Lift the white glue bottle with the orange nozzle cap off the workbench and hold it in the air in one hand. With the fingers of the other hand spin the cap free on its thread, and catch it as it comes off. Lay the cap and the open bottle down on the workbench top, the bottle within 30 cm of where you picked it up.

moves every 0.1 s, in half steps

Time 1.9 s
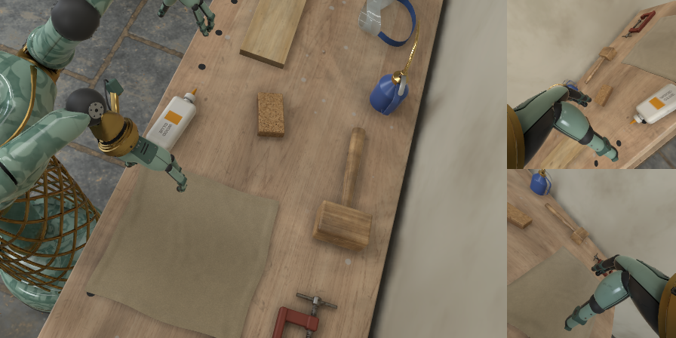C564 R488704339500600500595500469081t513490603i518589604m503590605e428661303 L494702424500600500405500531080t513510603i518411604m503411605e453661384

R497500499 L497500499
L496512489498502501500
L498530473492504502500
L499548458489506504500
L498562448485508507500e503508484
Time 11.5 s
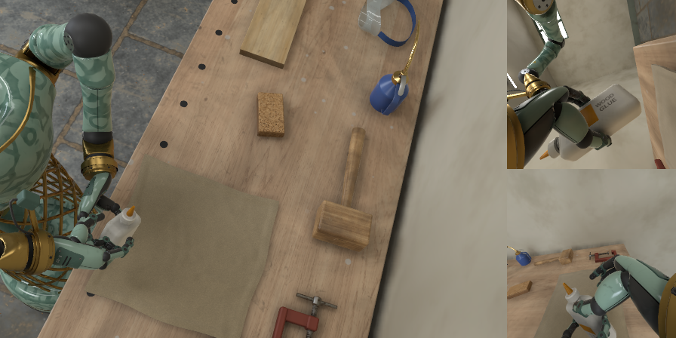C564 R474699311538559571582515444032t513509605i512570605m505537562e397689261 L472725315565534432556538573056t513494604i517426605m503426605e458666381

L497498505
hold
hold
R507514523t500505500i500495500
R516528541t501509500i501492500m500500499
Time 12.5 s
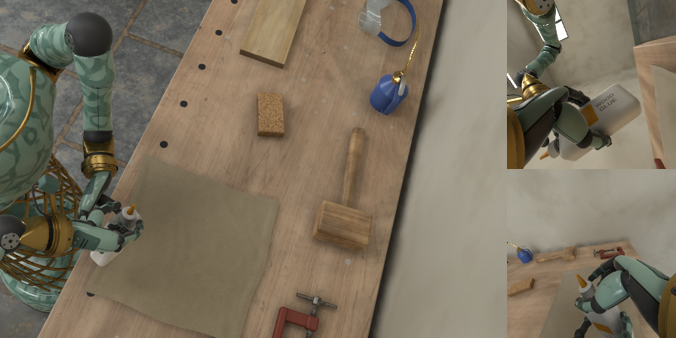C564 R478705319538559571582514444023t513515604i513564605m505537563e402684263 L472724315565534432556538573056t513494604i517426605m503426605e458666381

R497500503
hold
hold
hold
hold
Rt500505500i500495500
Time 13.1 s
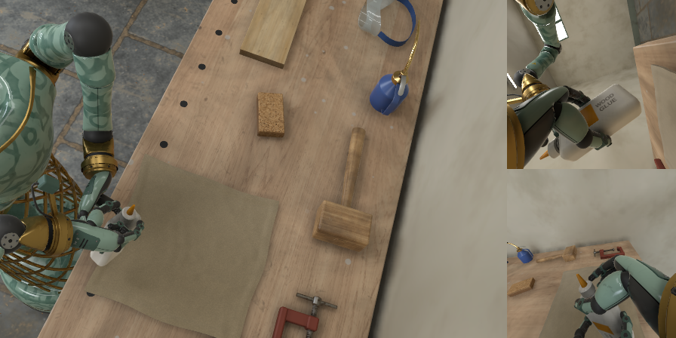C564 R478706319538559571582514444024t513514604i513565605m505537563e403684263 L472724315565534432556538573056t513494604i517426605m503426605e458666381

hold
Rt500505500
Rt500504500i500495500
Rt500504500
Rt500504500i500495500
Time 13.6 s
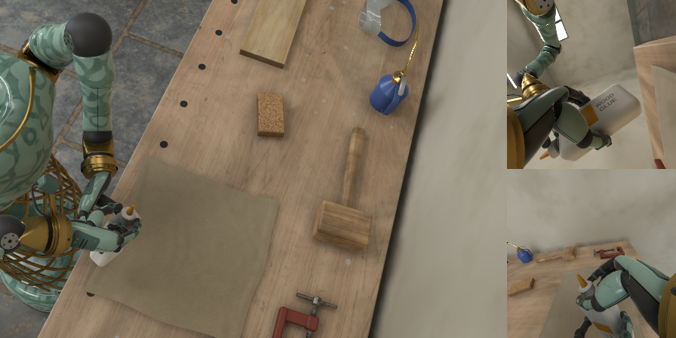C564 R478706319538559571582514444015t513520605i513558605m505537563e402684263 L472724315565534432556538573056t513494604i517426605m503426605e458666381

Rt500504500i500495500
Rt499500500i500499500
Rt500511497i501489497m500500498
Rt502523492i503478491m500500497
Rt504531487i505471486
Rm500500497
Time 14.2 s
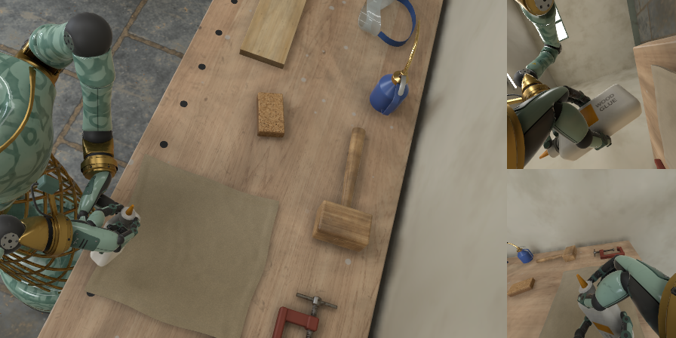C564 R478706319538559571582514444010t513523604i513555605m505537560e402684263 L472724315565534432556538573056t512494604i518426605m503426605e458666381

Rt504530487i506471486m500500497
hold
Rm500500497
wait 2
R499500503504488505500t503530487m500500498
R500500500509476508500
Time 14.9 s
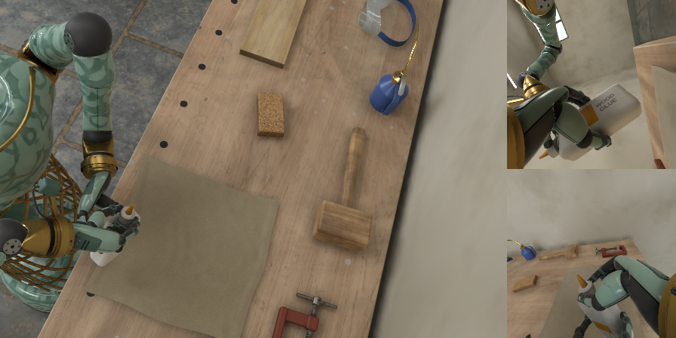C564 R478706319532559574585518450010t513524604i513555605m505537555e403684263 L472724315565534432556538573056t512494604i518426605m503426605e458666381

R504500499511472507500
R504502501511470507500m500501498
R503502501511470507500
R503500501511470507500 L497500503498502501500
R501500504511468507500t502532485i505474488
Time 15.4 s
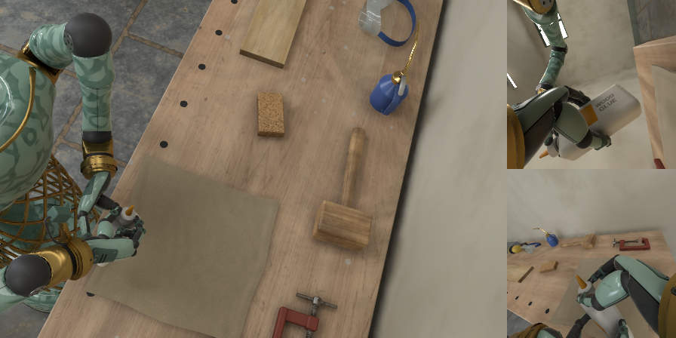C564 R479706319506552585593528476011t514522605i513553604m505538553e406690261 L472725315565534433556539574056t512494604i517426605m503426605e458666381

R501500504513468506500
R503500503513468506500 L499498503t503466493
R503502503511468507500
R501502504511468507500
R501502504511468509500
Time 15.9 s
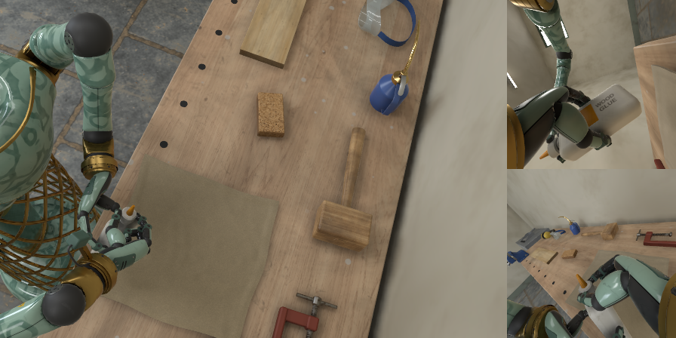C564 R479706319477542588593535507010t513523604i513554604m505538553e414693261 L472724315565534432556539573056t513494604i518426605m503426605e458666381

R501502504511468507500
R502500506510472505500e548522512
R499500504506482504500
Rt502530486i505472487
hold
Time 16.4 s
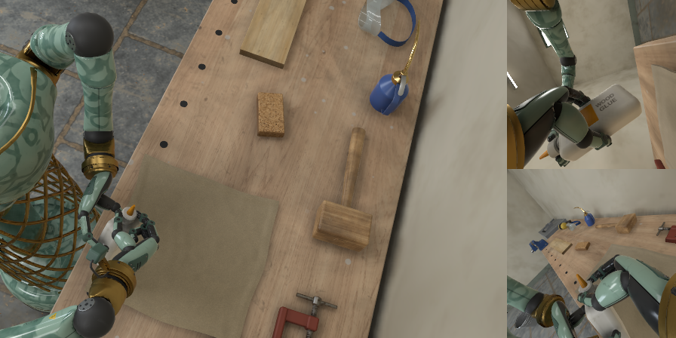C564 R479706319461535585589538525010t513524604i513555605m505538553e423696263 L472724315565534432556539573056t513494604i518426605m503426605e458666381

hold
Rt501523491i503478491
Rt500508498i501492498
Rt500499500i500501500
Rt500498500i500502500
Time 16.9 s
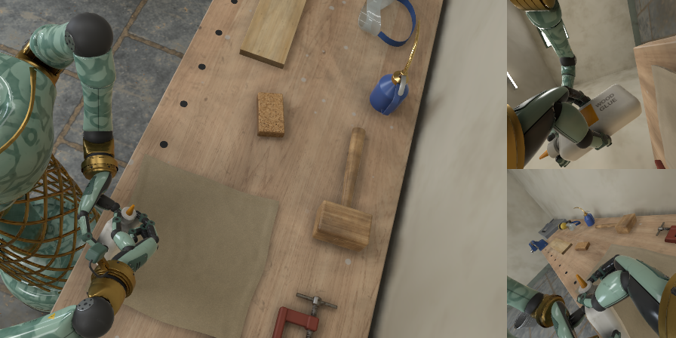C564 R479706319461535585589538525013t513522604i513556605m505538553e423696263 L472724315565534432556539573056t513494604i518426605m503426605e458666381

Rt500497500i500503500
Rt500497500i500504500
Rt500493500i501508500m500499504
Rt500495500i500506500m500500505
Ri500502500m500500505
Rt500499500m500500505
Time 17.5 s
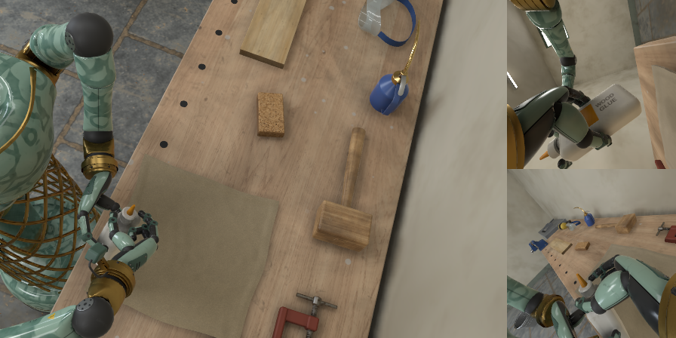C564 R479706319461535585589538525023t513515604i513564605m505537557e422696263 L472724315565534432556539573056t513494604i518426605m503426605e458666381

Rm500499504
Rm500499504
hold
hold
hold
R497498505487504500500
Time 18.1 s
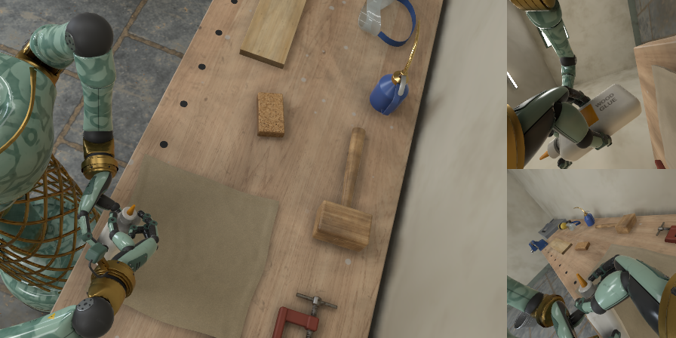C564 R479706319461535585589538525022t513515604i513563605m505536562e423696263 L472724315565534432556539573056t513494604i518426605m503426605e458666381

R497496505475506500500e507484508
R497494505469506502500
R498494507465506503500
R498496507463506502500
R496496506465508501500
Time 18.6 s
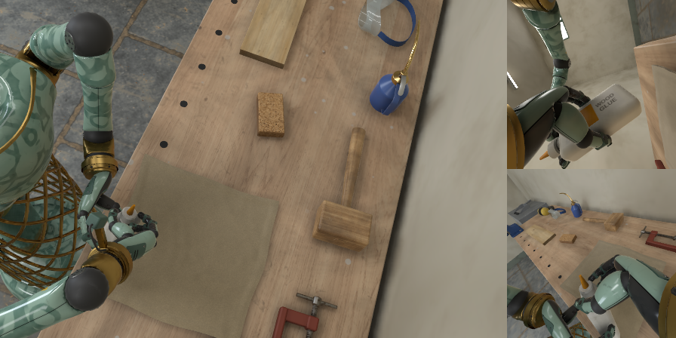C564 R479705319465558574589544508022t513515604i513563605m505536562e424689267 L472724315565534432556539573056t513494604i518426605m503426605e458666381

R496496506465508501500
R497496505465508501500
R498496507465508501500
R498496507465506501500
R496496508465506501500
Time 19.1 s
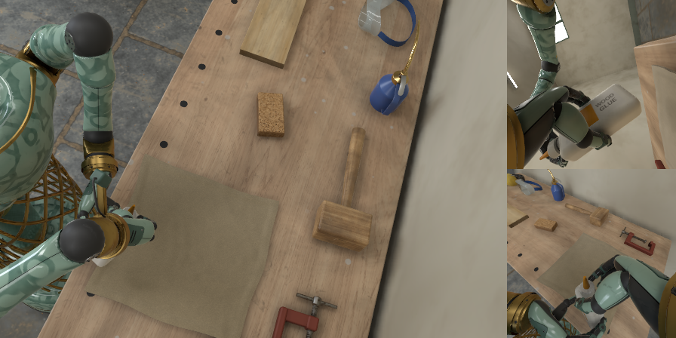C564 R479705319469579553589544487022t513515604i513563605m505536562e425679273 L472724315565534432556539573056t513494604i518426605m503426605e458666381

R496496508465506501500
R496496508465506501500
R498498507465508501500
R498498507465508501500
R499498509463506502500
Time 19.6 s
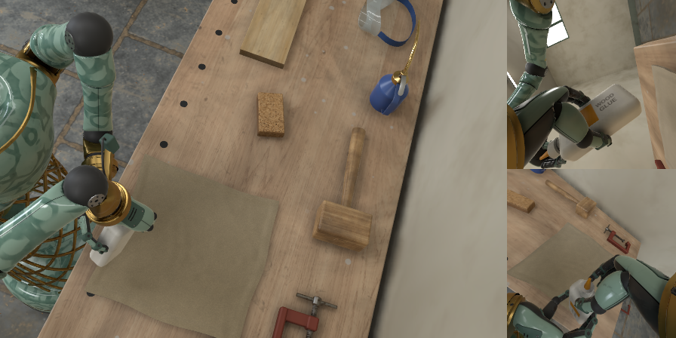C564 R479705319470592526587537467022t513515604i513563605m505536562e428670283 L472724315565534432556539573056t513494604i518426605m503426605e458666381

R497498509463506502500
R498498507465508501500e511476551
R498498507465508503500
R496500508465506503500
R498500507466506500500
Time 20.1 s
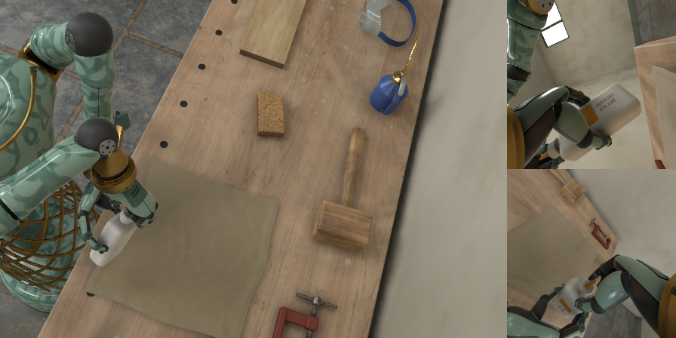C564 R479704320469595496583525450022t513515604i513563605m505536562e430664297 L472724315565534432556539573056t513494604i518426605m503426605e458666381

R498500507470506499500
R497500505475504502500
R497500505480504502500
R497500503487502500500
hold
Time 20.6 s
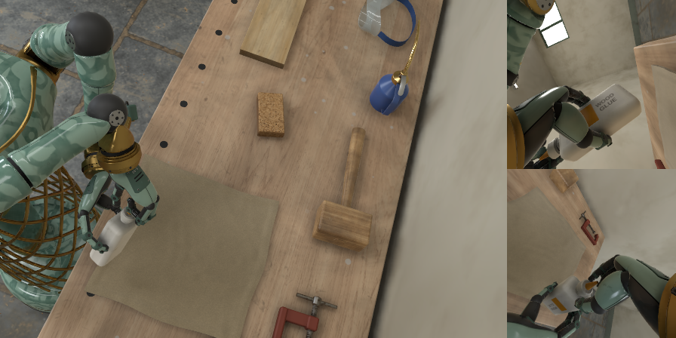C564 R479704320468592477581514443022t513515604i513563605m505536563e432663306 L472724315565534432556539573056t513494604i517426605m503426605e458666381

hold
hold
hold
R497500499
hold
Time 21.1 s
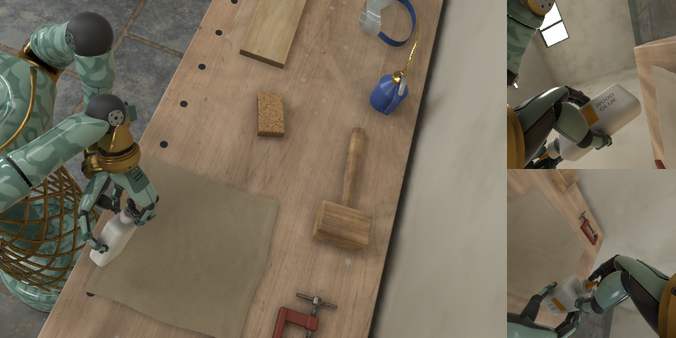C564 R479704320468592477581514443022t513515604i513563605m505536562e432663306 L472724315565534432556539573056t513494604i517426605m503426605e458666381

hold
hold
Rt500505500i500496500
hold
Rt500505500
Rt500504500i500496500
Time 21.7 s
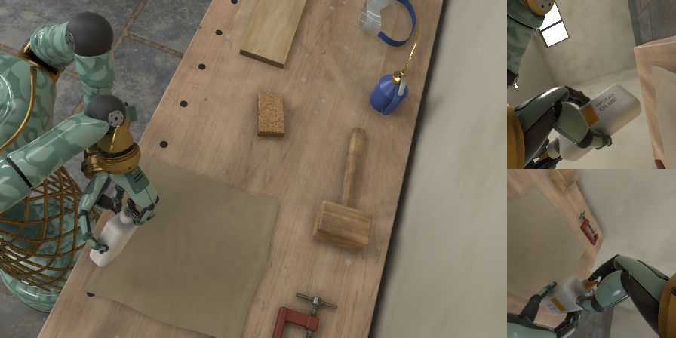C564 R479704320468592477581514443016t513519604i513559605m505536562e432663306 L472724315565534432556539573056t513494604i517426605m503426605e458666381

Rt500504500
Rt500504500i500496500
Rt500504500i500501500
Rt500502500i500499500
Rt500504499i501496499m500500498 Lt500466493
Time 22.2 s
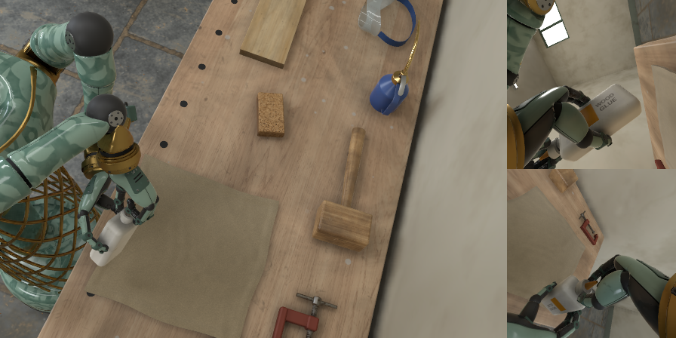C564 R479704320468592477581514443012t513523605i513558605m506536562e432663306 L472724315565534432556539573056t513494604i517426605m503426605e458666381

Rt500502499i501494499m500500497
Rt500504499i501494499
Rm500500497
Rm500500497
hold
hold
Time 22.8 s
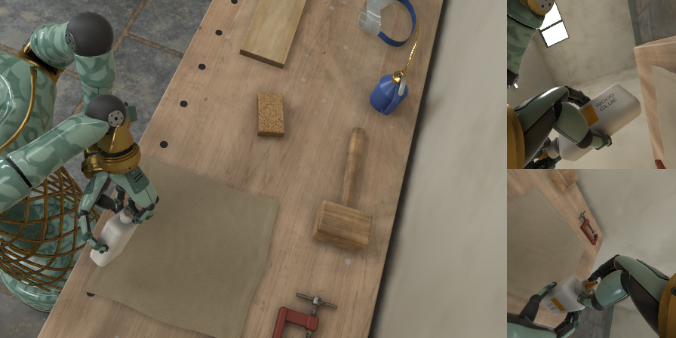C564 R479704320468592477581514443012t513522604i513557605m506536557e432663306 L472724315565534432556539573056t513494604i517426605m503426605e458666381

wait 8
Rt500502499i500499499m500500501
Rt500496500i500504500m500500502
Rt500495500i500505500m500500503
Rt501496500m500500503
Ri499502500
Rt502499500m500500502
Rt501501500i499499500
Rt501504500i500496500
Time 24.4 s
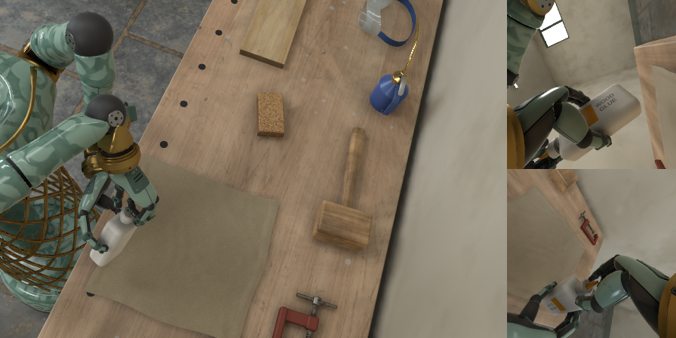C564 R479704320468592477581514443018t514518604i512562605m506536561e432663306 L472724315565534432556539573056t513494604i517426605m503426605e458666381

Rt500507499i500492499m500501501
Rt500509499i501490499
Rt498507499
Ri502494499m500500501
Rt496506499i503494499
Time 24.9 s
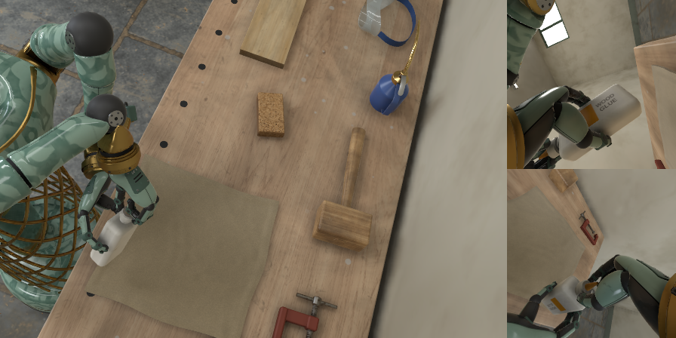C564 R479704320468592477581514443012t514523604i513557605m506537562e432663306 L472724315565534432556539573056t513494604i517426605m503426605e458666381

Rt495507499i505493499
Rt494508499i506493498
Rt494509499i506492498
Rt494510499i504491498
Rt496510499i503491499
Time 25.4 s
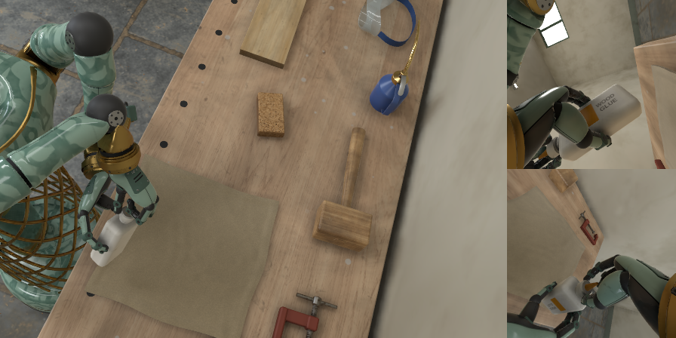C564 R479704320468592477581514443008t505525605i522554605m506537563e432663306 L472724315565534432556539573056t513494604i518426605m503426605e458666381

Rt498510499i502491499
Rt496502500i503498500
Rt495499500i504501500
Rt495498500i503502500
Rt500495500i499505500m500500501
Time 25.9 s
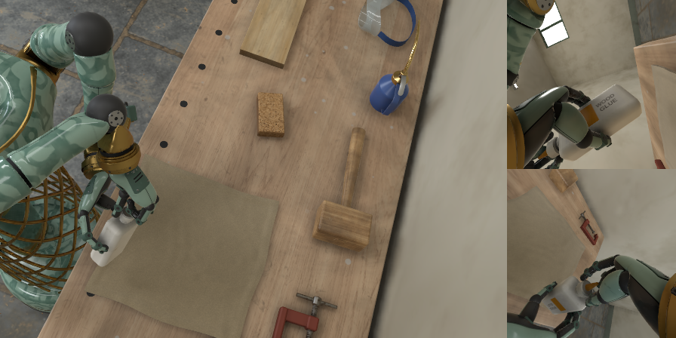C564 R479704320468592477581514443006t497526605i528553605m506537563e432663306 L472724315565534432556539573056t512494604i518426605m503426605e458666381

Rt508493500i493507500
Rt515492500i487508500
Rt515494500i486505500
Rt510499499i490500499
Rt505505499i496494499
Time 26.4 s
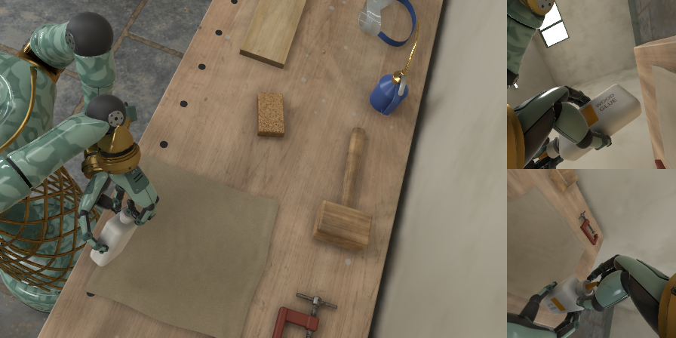C564 R479704320468592477581514443017t513519605i513561605m506537564e432663306 L472724315565534432556539573056t512494604i518426605m503426605e458666381

Rt502509499i500491499
Rt499508499i501492499
Rt498506499i501493499
Rt497506499i502493499
Rt496506499i504493499
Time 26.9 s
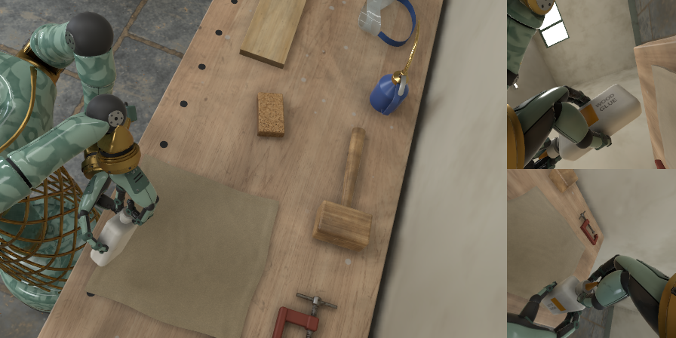C564 R479704320468592477581514443012t513523605i513557605m506537564e432663306 L472724315565534432556539573056t512494604i518426605m503426605e458666381

Rt494507499i505493499
Rt494508498i506492498
Rt494510499i505491498
Rt495510499i504491498
Rt497510499i502491498
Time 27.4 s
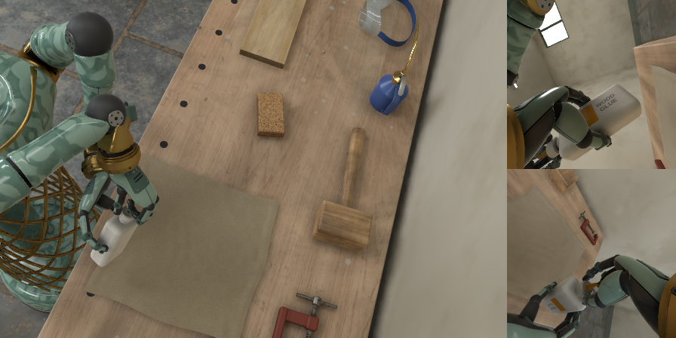C564 R479704320468592477581514443006t503526605i523553605m506537564e432663306 L472724315565534432556539573056t512494604i518426605m503426605e458666381

Rt496504500i504497500
Rt495501500i504500500
Rt495499500i504502500 Lt502466493
Rt498497500i501503500
Rt505493500i496507500
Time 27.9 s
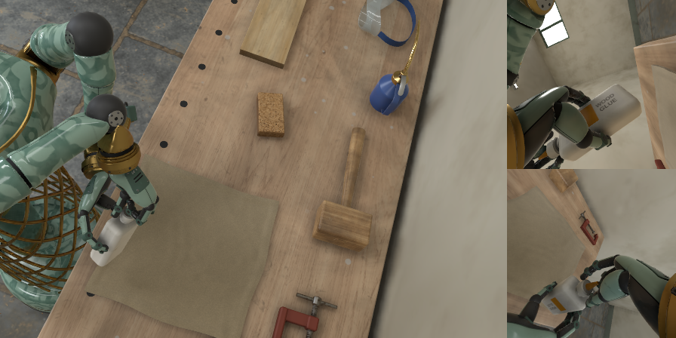C564 R479704320468592477581514443007t497526605i528554605m506537564e432663306 L472724315565534432556539573056t513494604i518426605m503426605e458666381

Rt512492500i488508500
Rt516493500i485506500
Rt512497499i488502500
Rt507502499i494496499
Rt503507499i499492499
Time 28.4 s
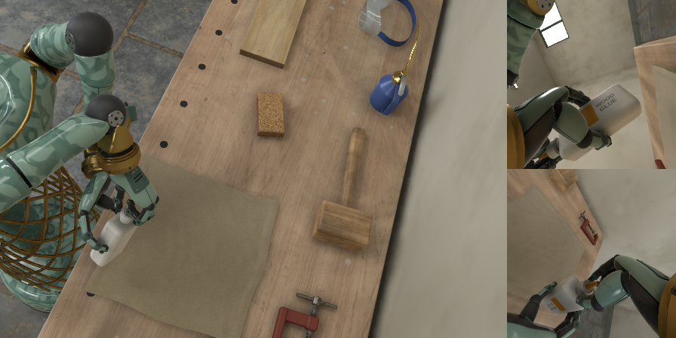C564 R479704320468592477581514443015t514521605i512559605m506537564e432663306 L472724315565534432556539573056t513494604i518426605m503426605e458666381

Rt501509499i501491499
Rt499507499i501493499
Rt498506499i502494499
Rt497506499
Rt496506499i504493499
Rt495507499i504493499
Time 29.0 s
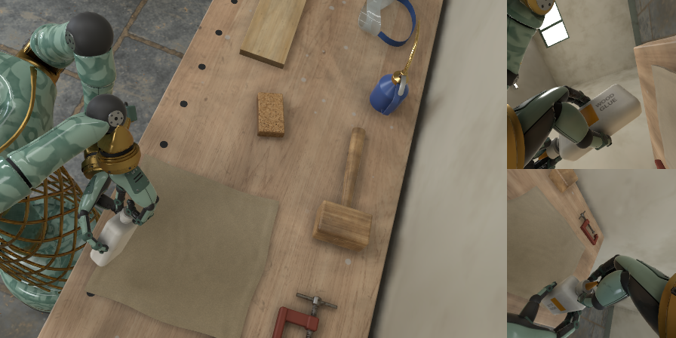C564 R479704320468592477581514443011t512523605i514557605m506537564e432663306 L472724315565534432556539573056t513494604i518426605m503426605e458666381

Rt495507498i505492498
Rt496508499i504492498
Rt497508499i503492498
Rt498508499
Rt496500500i502500500
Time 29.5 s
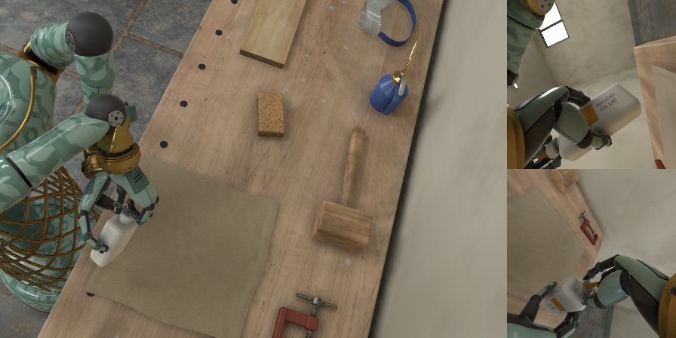C564 R479704320468592477581514443008t505525605i522555605m506537564e432663306 L472724315565534432556539573056t513494604i518426605m503426605e458666381

Rt496497500i504503500
Rt497496500i503503500
Rt502495500i499504500
Rt507495500i492504500
Rt511496500i488504500
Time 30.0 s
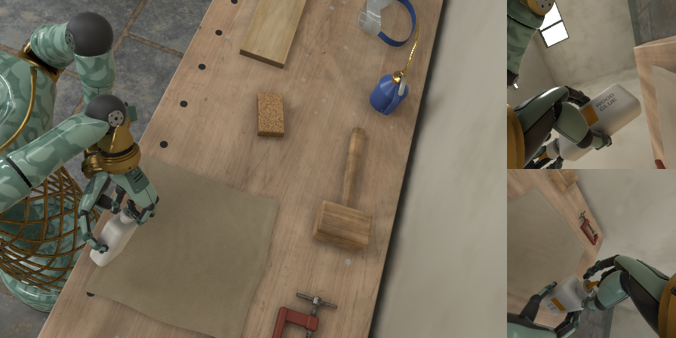C564 R479704320468592477581514443015t504520605i522559605m506537564e432663306 L472724315565534432556539573056t513494604i518426605m503426605e458666381

Rt511499500i490501500
Rt507502499i494498499
Rt503506499i498493499
Rt501509499i501491499
Rt499508499i501492499
